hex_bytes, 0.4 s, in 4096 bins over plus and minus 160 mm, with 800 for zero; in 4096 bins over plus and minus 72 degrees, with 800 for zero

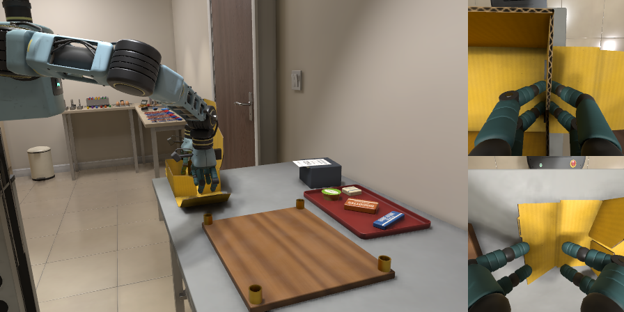R -100 345 998, -2 100 8, -29 -8 95, 40, tips 19 -28 113, 19 28 112, -19 28 113, -19 -28 112. L -196 380 1326, -18 98 -5, -29 0 96, 0, tips 19 8 130, 19 -5 130, -19 -5 130, -19 8 130. Base. Camera 401, -1 24 97, 100 4 0

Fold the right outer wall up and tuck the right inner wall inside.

8037EF807800800800A438008008008008008008008008008007F38067FB7FC801800800800FFF800800800800800800800800800800800800800800800
